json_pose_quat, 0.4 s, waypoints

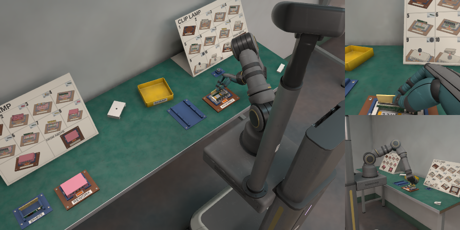R 437 -158 44, 16 70 -69, 96 -26 -4, 0, tips 12 34 104, 14 44 106, 6 38 53. Base. Camera -338 738 1252, 50 -40 -77, -63 -77 -1
{"arm": {"position": [0.437, -0.158, 0.044], "rotation": [0.252, -0.735, -0.553, -0.299], "gripper": 0.000, "thumb": [0.012, 0.034, 0.104], "index": [0.014, 0.044, 0.106], "middle": [0.006, 0.038, 0.053]}, "base": [0.000, 0.000, 0.000]}

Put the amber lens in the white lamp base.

{"arm": {"position": [0.437, -0.156, 0.038], "thumb": [0.015, 0.045, 0.100], "index": [0.016, 0.032, 0.101]}, "base": [0.000, 0.000, -0.001]}
